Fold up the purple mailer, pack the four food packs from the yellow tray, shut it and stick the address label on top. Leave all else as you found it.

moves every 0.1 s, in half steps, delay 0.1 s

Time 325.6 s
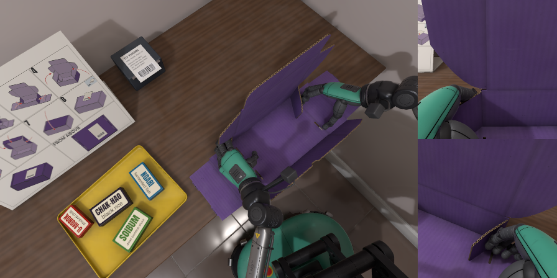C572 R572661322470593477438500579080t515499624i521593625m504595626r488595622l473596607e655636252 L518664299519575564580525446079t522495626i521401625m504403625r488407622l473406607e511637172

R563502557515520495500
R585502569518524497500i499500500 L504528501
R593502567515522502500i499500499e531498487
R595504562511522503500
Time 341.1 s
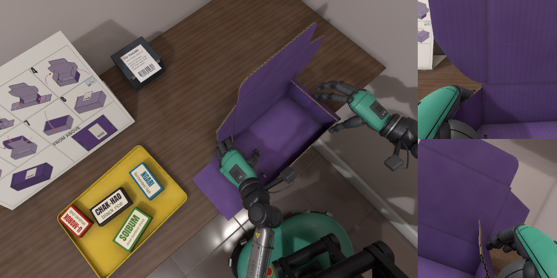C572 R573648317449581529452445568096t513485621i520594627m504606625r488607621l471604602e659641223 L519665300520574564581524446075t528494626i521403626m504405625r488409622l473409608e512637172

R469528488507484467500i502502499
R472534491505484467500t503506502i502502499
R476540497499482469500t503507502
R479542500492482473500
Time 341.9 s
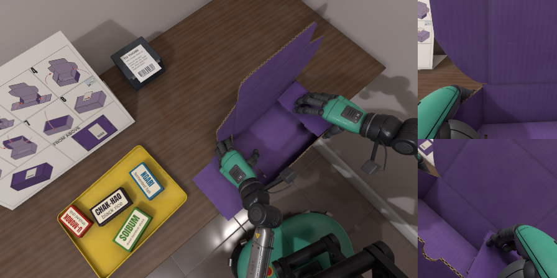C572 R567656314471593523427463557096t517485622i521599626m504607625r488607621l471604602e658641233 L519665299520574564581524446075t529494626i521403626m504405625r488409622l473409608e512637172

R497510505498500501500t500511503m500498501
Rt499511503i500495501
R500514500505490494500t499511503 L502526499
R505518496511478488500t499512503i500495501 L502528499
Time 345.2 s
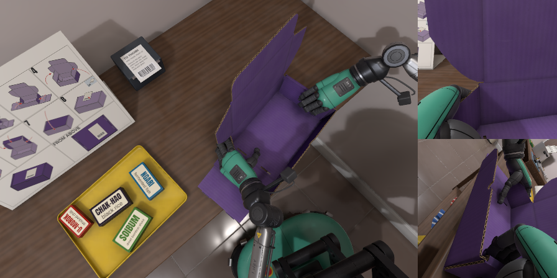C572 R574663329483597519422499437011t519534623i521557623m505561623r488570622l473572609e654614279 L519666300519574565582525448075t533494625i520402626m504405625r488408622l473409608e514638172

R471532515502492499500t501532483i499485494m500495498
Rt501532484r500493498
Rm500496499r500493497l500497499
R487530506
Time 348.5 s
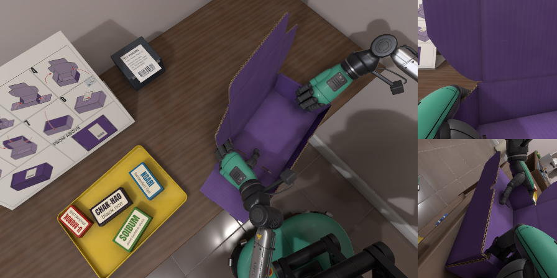C572 R571663331480597517427497432011t519534622i520557623m504561623r487563622l472563609e649613281 L518666299519573565582525448076t533494625i519401625m504405625r488408622l473409608e514638172

R505530517
R507530517496502501500r501494498
R506530515
R508530514496502501500
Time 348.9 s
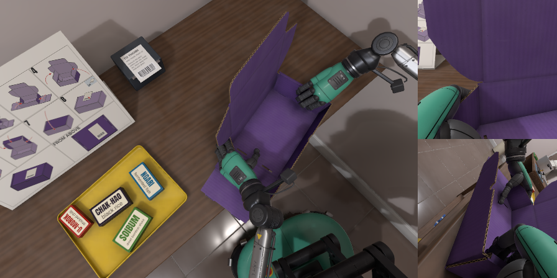C572 R572663332479596516427495431010t518534622i520558623m504561623r487564622l472565609e649613281 L519666299519573565582525448076t533494625i519401625m504405625r488408622l473409608e514638172

R508530514
R511530516
R511530516498504501500
R513530517496504501500
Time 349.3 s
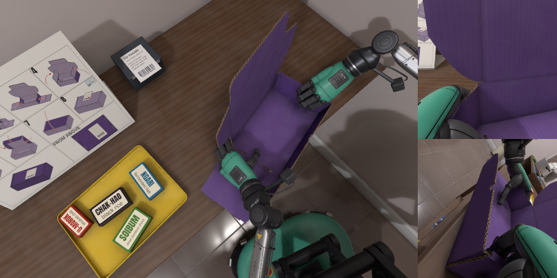C572 R572663333477596515428494431010t518536622i520559623m504563623r487565622l472566610e648612281 L519666299519573565582525448077t534495625i520402625m504405625r488408622l473409608e514638172

R513530517
R513530515
R513530515498504501500
Rr501493498l501495499
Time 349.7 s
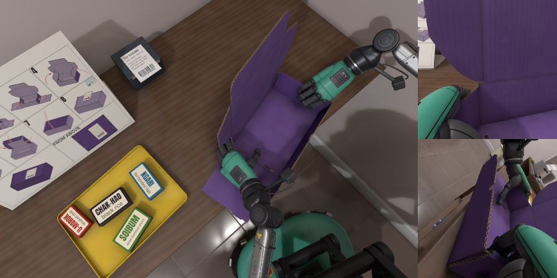C572 R573664333476596513429492430010t518536622i520560623m504563623r487566622l472567610e648612281 L519666299519574565582525448077t534495625i520402626m504405625r488408622l473409608e514638172

hold
hold
R510528514503508491500
R510528512507510488500
R510530512505508490500r501492497l501495499
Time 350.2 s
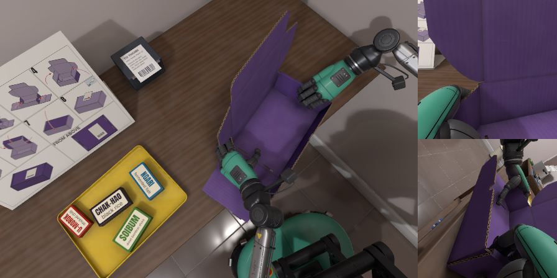C572 R573663334478596515428494431010t518537621i520560624m504564624r487566623l472567610e648612281 L519666299519574565582525448077t534495625i520402626m504405625r488408622l473409608e514638172

hold
R510530514
hold
hold
R510530512505508490500
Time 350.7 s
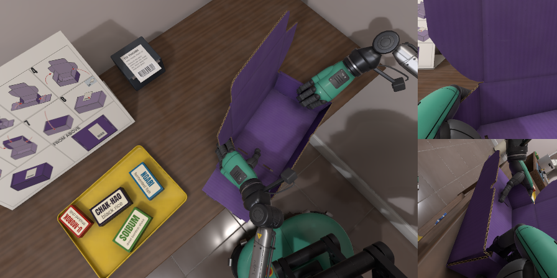C572 R573663334479596517427497432010t518537621i520560624m504564623r487566622l472567609e649612281 L519666299519574565582525448077t534495625i520402626m504405625r488408622l473409608e514638172

R510530512508508485500
R510530512507508488500r501493498l501496499
hold
hold
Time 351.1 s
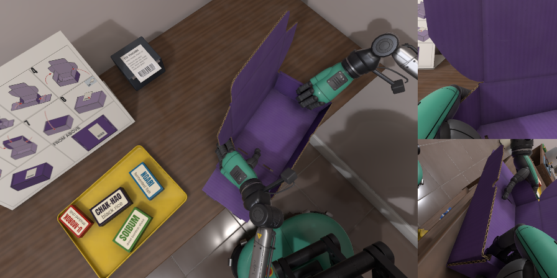C572 R573663333484596522426503433011t518536622i520560623m504564623r488566622l472566609e650613281 L519666299519574565582525448077t534495625i520402626m504405625r488408622l473409608e514638172

R510530512505506488500
R508530512508508485500
R510530512507508488500
hold
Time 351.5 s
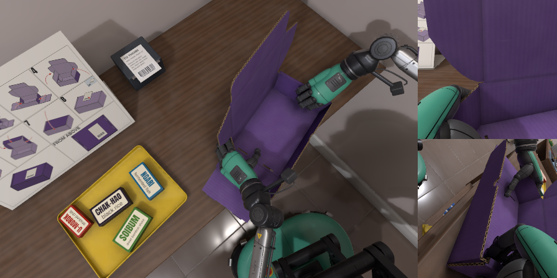C572 R572663333489596526425509435011t518536622i520559623m504564623r488566622l472565609e651613281 L519666299519574565582525448077t534495625i520402626m504405625r488408622l473409608e514638172

hold
R513530517491500505500
R516530518481496514500
R515530516485498513500
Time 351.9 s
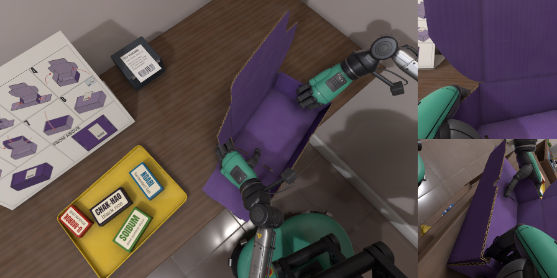C572 R573664334483596520426501432010t518537622i520559623m504564624r488566622l472566609e650612281 L519666299519574565582525448077t534495625i520402626m504405625r488408622l473409608e514638172

R513528515493502504500r500494498l501498500
hold
hold
R512528511512508505500
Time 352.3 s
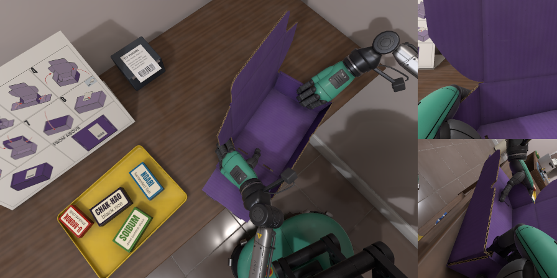C572 R573664334480596517427497432010t518537621i520560624m504564624r487567622l472568609e649612281 L519666299519574565582525448077t534495625i520402626m504405625r488408622l473409608e514638172

R513528509523510516500
R515528508531510522500
R515526508531510522500e564526456
R513526509531510522500
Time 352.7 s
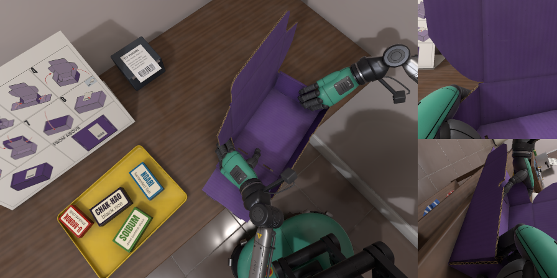C572 R573664333468588535424499435009t516538621i520560624m504565625r487567622l472567609e660618274 L519666299519574565582525448077t534496625i520402626m504405625r488408622l473409608e514638172

R512524507531510522500
R510526507529510521500
R511528509523508516500
R509532508515506510500t504528486i500480493m501489496
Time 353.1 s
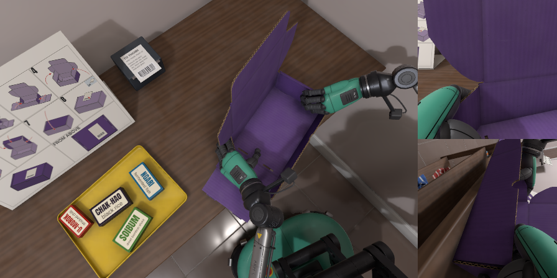C572 R573664334460577550421499438007t516540620i520559623m504564625r487567622l473567609e667621268 L519666300519574565582525448077t534496625i520403626m504405625r488408622l473409608e514638172

R509538508
hold
hold
hold
R509530508
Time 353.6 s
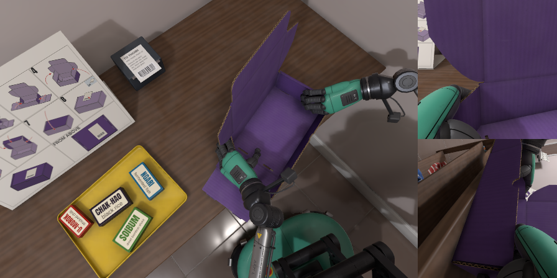C572 R573664334460575552420498440006t516540621i524557624m505563624r488567622l474567609e668622267 L519666300519574565582525448077t534496625i520402626m504405625r488408622l473409608e514638172

R509520508509498502500
R509514508504496499500
R507510510496496493500
R505510511486494487500
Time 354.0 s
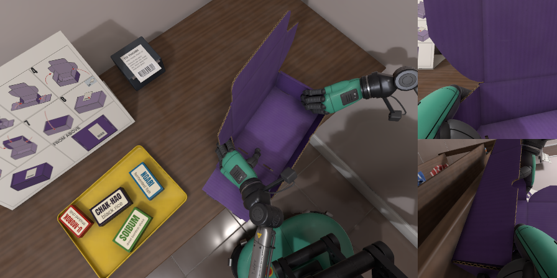C572 R574664334462578549421500439005t516540621i525558624m505563624r488566622l474567609e667621268 L519666300519574565581525448077t534496625i520403626m504405625r488408622l473409608e514638172

R503512512476494482500
R502512514470494477500t504529484i495479491m500488496r500495499l498498500
R502516514467496474500
R502518514465496475500
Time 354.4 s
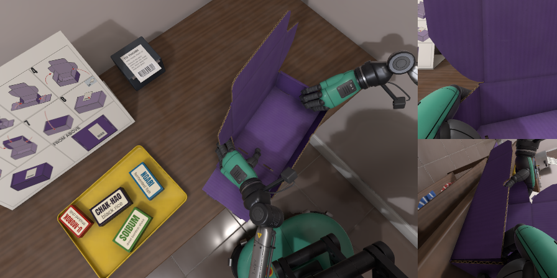C572 R574664334471590532425499434005t516540621i522558625m505562624r487566621l474567609e659616276 L519666300519574565581525448077t534496625i520403626m504405625r488408622l473409608e514638172

R500518515468498476500
R501518512478498481500
hold
hold
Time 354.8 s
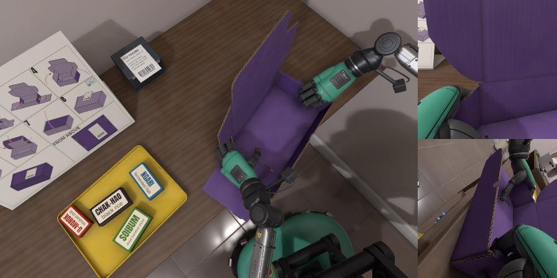C572 R574664334480596518427498432004t515541621i521558625m505562624r487566621l473568609e650612281 L519666300519574565582525448077t534496625i520403626m504405625r488408622l473409608e514638172

hold
R504520507508506506500
R506520507520510513500
R507520504526510517500
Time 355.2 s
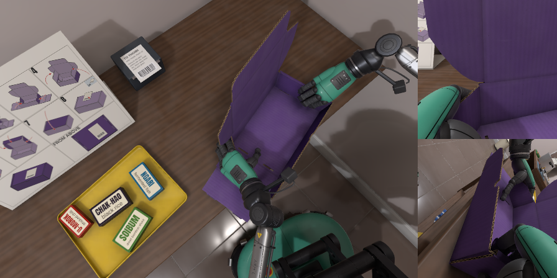C572 R574664334476594525426498433004t515541621i521558625m505562624r487566622l473568609e654614278 L519666300519574565581525448077t534496625i520403626m504405625r488408622l473409608e514638172

R507520504527510519500
R506520505527508521500m500488496r501493498l501496499
R506520505527510521500
R506520505529510521500
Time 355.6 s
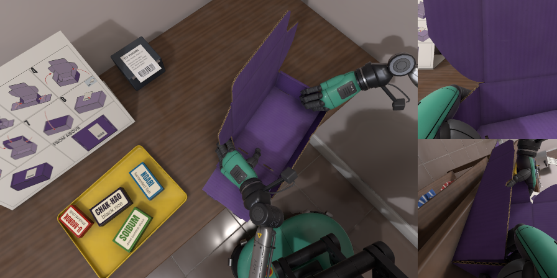C572 R574665334464583543423499436005t514541621i521558625m504562625r488566622l473567609e664619271 L519666300519574565582525448077t534496625i520403626m504405625r488408622l473409608e514638172

R506520507527508519500l500498500
R506524507520506513500e523514472
R507532508515502508500e513510481
R505536509
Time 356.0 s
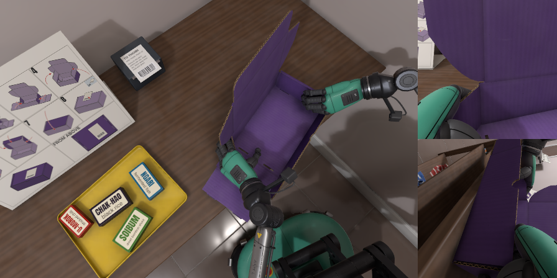C572 R574664334460576551421498439005t515540621i521558625m505563626r488566622l474567609e668621267 L519666300519574565581525448077t534496625i521403626m504405625r488408622l473409608e514638172

R505540509
R505542509
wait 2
R507532508516500506500
R507524508
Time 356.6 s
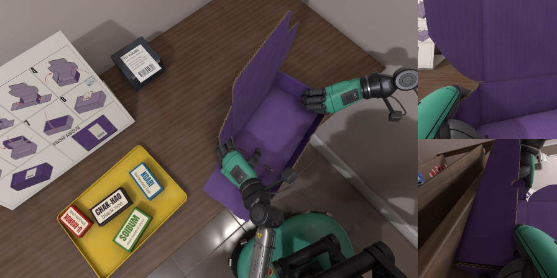C572 R574664334460577550420498440005t514540621i521558625m505563626r488566622l474568609e668621268 L519666300519574565581525448077t534496625i521403626m504405625r488408622l473409608e514638172

R505516509514500504500
R505510509511498503500
R503508510503496497500
R501508512493496490500
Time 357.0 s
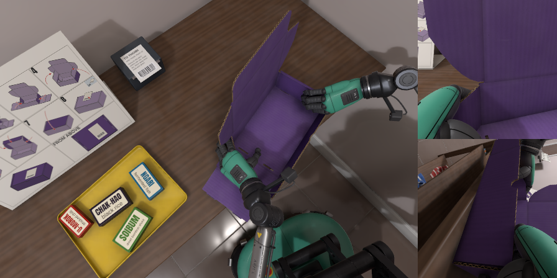C572 R574664334461578549421499439005t514540621i521558625m505563626r488566622l474568609e667620269 L519666300519574565581525447077t534496625i521403626m504405625r488408622l473409608e514638172

R500508513483494486500
R500510515478496483500
R500512515476496482500t506530484r500495499l499498500
R500514515473498479500
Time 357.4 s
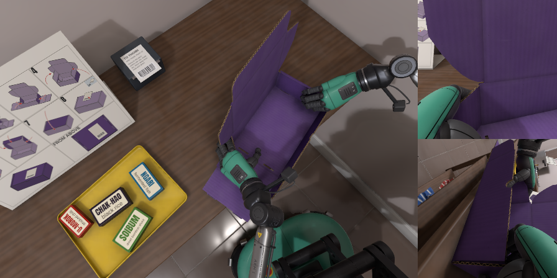C572 R574664334468588536424499435005t514540621i521558625m504562625r488565621l474567609e660617275 L519666300519574565581525448077t534496625i521403626m504405625r488408622l473409608e514638172

R498516515472498477500
R498516513473498479500
R499518511481500485500
R501518510
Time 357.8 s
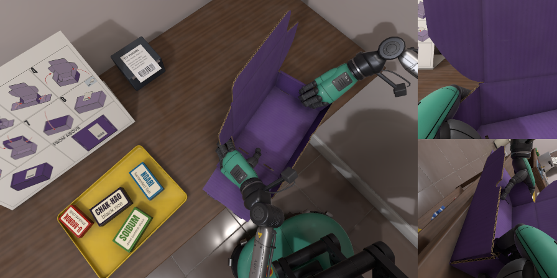C572 R574664334479596520426498432004t515540621i521558625m504561624r488565621l474567609e650612281 L519666300519574565581525448077t534496625i521403626m504405625r488408622l473409608e514638172

hold
hold
R504520507510506505500
R506520505521508515500
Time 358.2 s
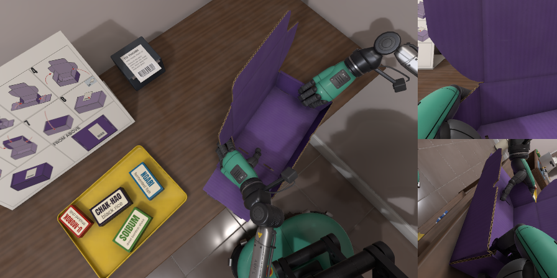C572 R574664334480596519427498432004t515540621i521558625m504561624r488565621l474567609e652613280 L519666300519574565581525448077t534496625i521403626m504405625r488408622l473409608e514638172

R507520502527510519500
R507520502527510521500
R505520503530510523500r501493498l500496499
R505520503530508523500
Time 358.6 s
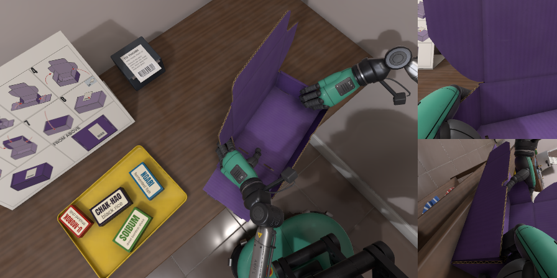C572 R574665334468587537424499435005t514540621i521558625m504562625r487566622l473568610e663618272 L519666300519574565581525448077t534496625i521403626m504405625r488408622l473409608e514638172

R506520505529508521500
R506522505524508518500
R506528505518506511500
R504534507
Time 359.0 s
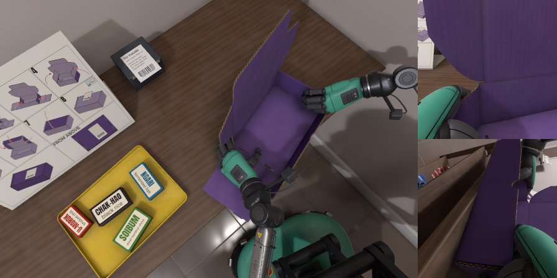C572 R574664334460576551421498439005t515540621i521557625m505562626r488566622l473567609e668621267 L519666300519574565581525447077t535496625i521403626m504405625r488408622l473409608e514638172

R504540507
R504544507
hold
hold
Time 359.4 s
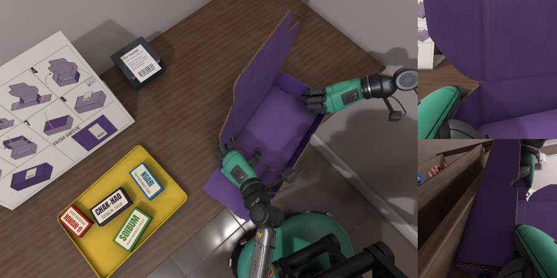C572 R574664334460577550420497440005t514540621i521557625m505562626r488566622l473567609e667621267 L519666300519574565581525447077t535496625i521403626m504405625r488408622l473409608e514638172

hold
R506536507
R506526507
R504518507
R504510507514498504500
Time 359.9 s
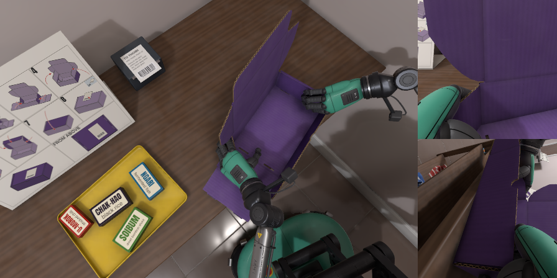C572 R574664334460577550420498440005t514540621i521557625m505562626r488566622l473567609e668621267 L519666300519574565581525447077t535496625i521403626m504405625r488408622l473409608e514638172

R503508510506496498500
R501508512493496492500
R500508513485496486500
R500510513478496483500
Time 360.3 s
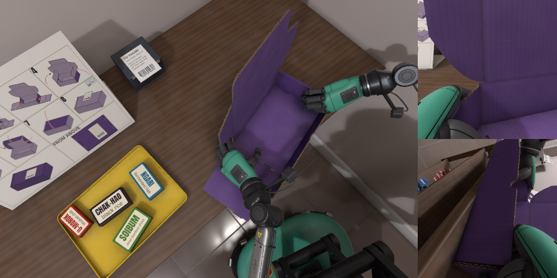C572 R574664334463581546422499438005t514540621i521557625m505562626r488565622l473566609e666620269 L519666300519574565581525447077t535496625i521403626m504405625r489408622l473409608e514638172

R500510513476496482500
R498514513473496479500
R498516515470496477500m500489495r500496499l499498500
R498516513470498477500
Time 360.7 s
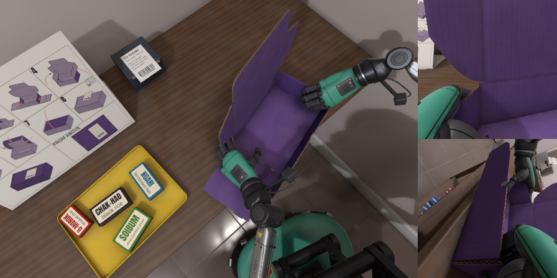C572 R574664334473592528425499433005t514540621i521557625m504561625r488565621l474566609e655615278 L519666300519574565581525448077t534496625i521403626m504405625r488408622l473409608e514638172

R499518511481500485500
hold
R502518508
R502518508497504497500
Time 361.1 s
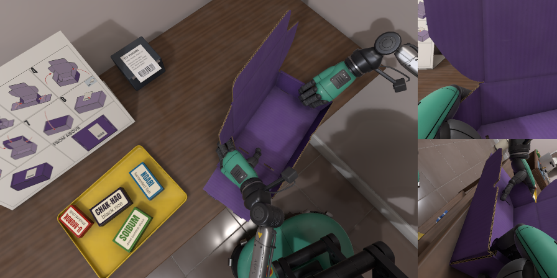C572 R574664334480596519427498432004t515540621i521557625m504561624r488565621l474567609e650612281 L519666300519574565581525448077t534496625i521403626m504405625r488408622l473409608e514638172

Rt505530484i499479490m501490497l497498500
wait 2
R504520505508506506500
R505520503521508515500
R507520502529510521500m500489496l499496500e566528462
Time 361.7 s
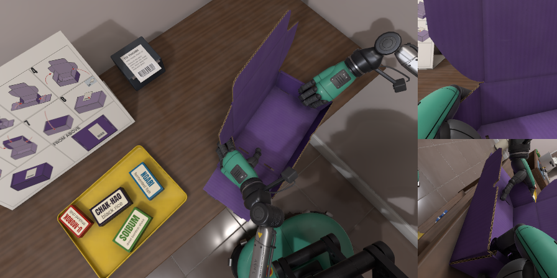C572 R574664334477594523426498433004t515540621i523557625m504561625r488565621l473567609e655615278 L519666300519574565581525448077t534496625i521403626m504405625r488408622l473409608e514638172

R507520502531510522500
R507520502532510524500i497480491r500494498l501496499
R505520503530508523500
R506520505527508519500
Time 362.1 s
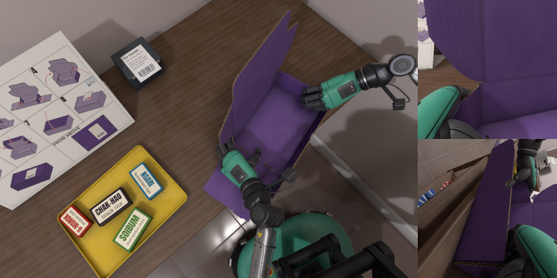C572 R574665334464582544423500437005t513540621i520557625m504562625r488565622l472566609e666619270 L519666300519574565581525448077t535496625i521403626m504405625r488408622l473409608e514638172

R504524507523506516500
R504530507518504511500
R502536508515502508500 Li500499499m500497500r500493500l500493497
R503542510 Lt484510499
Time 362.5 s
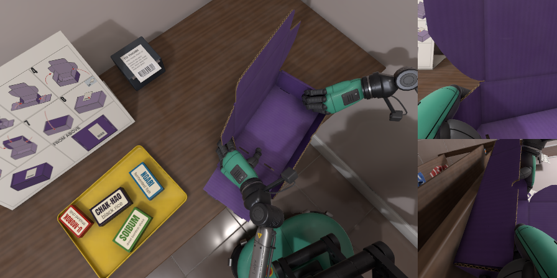C572 R574664334460577550421498439005t513540622i518557625m504562626r488566622l473567609e668621268 L519666300519574565581525447077t535496625i521404626m504405625r488408622l473408608e514638172

R502546508 Lt481512499
Lt478514498i500499500
R504546507l500498500 Lt475515497
Lt472516497
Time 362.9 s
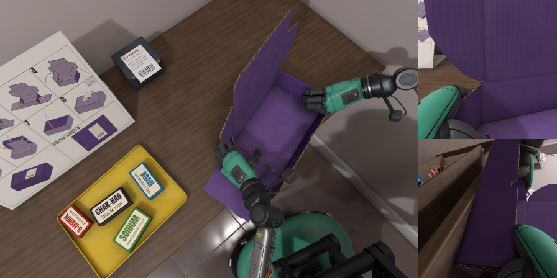C572 R574665334460578549420497440005t512540622i518557624m504562626r488566622l473567609e668621268 L519666300519574565581525447080t535496625i521402625m504402625r488402622l473402606e514638172

Lt470517496
R504546507 Lt467517495
Lt465517494
Lt462516493
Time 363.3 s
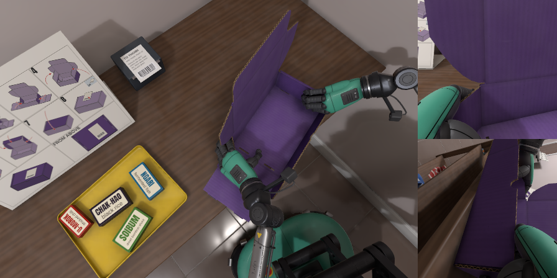C572 R574665334460578548420497440005t512540621i518557624m504562626r488566622l473568609e667621268 L519666300520573565582524448084t531501624i521402625m504402625r488402622l473402606e514638172

Lt462516492
R504544507 Lt462516491
R504534507518498503500 Lt462515491
R502524506513496500500 Lt462515490
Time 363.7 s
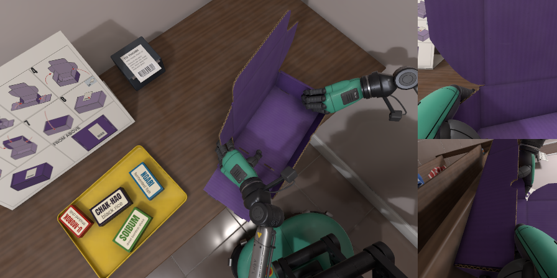C572 R574665334461578548420497440005t512540621i518557624m504562626r488566622l473568609e667621268 L519665300520573565582524448086t528503625i521402625m504402625r488402622l473402606e514638173

R502512506508496498500 Lt463514490
R499500504503496497500 Lt463514490
R498498507495496491500
R496498507488496487500 Lt464513490
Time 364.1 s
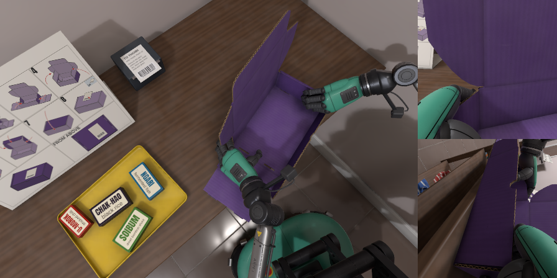C572 R574665333464582544422499438005t512539622i518557625m504562626r487565622l473567609e666619271 L519665301521573565582523448087t525504625i521402625m504402625r488402622l473402606e513638173

R497498509480496483500 Lt465511490
R497498509476496482500 Lt466510491
R497500509475498480500 L497532490t465509491
R496500507475498478500t507531483i502479490r500497499l499499500 L497528490t466508492
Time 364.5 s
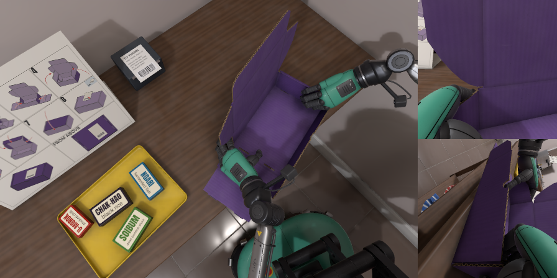C572 R574664334473591531425500434005t513539622i517557625m504561625r488564621l473566609e658615277 L519665301521573565582523448087t525504625i521402625m504402625r488402622l473402606e514638173

R501502498480496483500 L494528487t469509492
R506504486486494487500 L493528483t470510493i501501501
R511506474492494494500 L492528481t471510493e491496484
R511506467495494497500 L492528479t472509494e491496484
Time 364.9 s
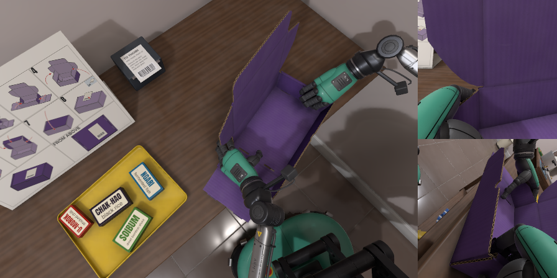C572 R575664333481596520427500432004t514539622i524556625m504560625r488564620l473566609e653613280 L519665300521573565582523448087t526504624i521401625m504402625r488402622l473402606e513637172

R511506466t504532482m501492496r500499500l500498500 L491528482t473509494i500501500e495496485
R511506466 L491528482t474509494e501498483
R508506464 L491528482t475509495
R506506465499502498500i496479490m500493498r500497500l500498500 L492528481t476508495
